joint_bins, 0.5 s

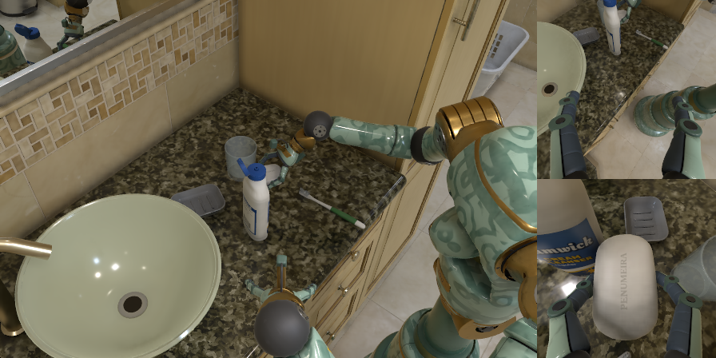R joints -17 37 25 107 61 -59 59, 349 -367 101, 69 18 -70, 29 -96 4, 50, tips 0 -32 97, 0 29 97. L joints 56 36 -41 105 -79 85 -132, 370 34 289, -11 -73 -67, -99 17 -1, 83, tips 0 50 96, 0 -49 97. Torso joints 537. Camera 454 439 980, -9 -67 -74, -99 11 3

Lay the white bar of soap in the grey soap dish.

232 133 63 23 126 131 103 107 128 128 128 128 128 128 128 129 128 129 128 128 129 255 128 128 128 128 128 128 128
